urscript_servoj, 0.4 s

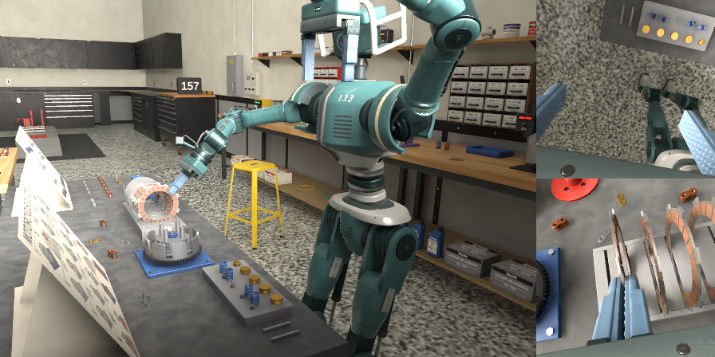R joints 71 53 -85 112 34 -65 70, 560 -214 1010, 71 1 -71, 1 -100 0, 2. L joints -22 137 35 67 130 -108 8, 435 408 1360, 0 0 -100, 0 -100 0, 110. Torso joints 476. Base. Camera 878 1043 1355, -45 -86 -23, -89 46 1
servoj([1.2450, 0.9172, -1.4797, 1.9519, 0.5975, -1.1305, 1.2265]) # right
rq_move(250) # right
servoj([-0.3881, 2.3952, 0.6161, 1.1747, 2.2625, -1.8884, 0.1368]) # left
rq_move(0) # left
set_torso([0.476])
set_base([0.000, 0.000, 0.0000])

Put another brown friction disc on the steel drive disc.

servoj([1.3484, 0.8489, -1.5291, 2.0156, 0.5437, -1.2239, 1.1073]) # right
rq_move(255) # right
servoj([-0.3886, 2.3968, 0.6166, 1.1709, 2.2630, -1.8906, 0.1351]) # left
set_torso([0.475])
set_base([0.000, 0.000, 0.0001])
